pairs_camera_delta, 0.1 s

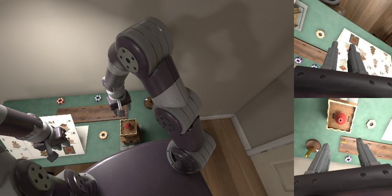R -124 60 706, 0 54 84, -89 38 -25, 58. L -365 206 618, -1 53 85, -90 36 -23, 24. Base. Camera 1753, 0 -54 -84

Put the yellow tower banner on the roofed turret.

R: position x=-19 y=-35 z=+15 rotation rx=+0.0 ry=-5.1 rz=-8.0 | L: position x=+0 y=+0 z=+0 | base forward=+0 left=+0 turn_left=+0.0
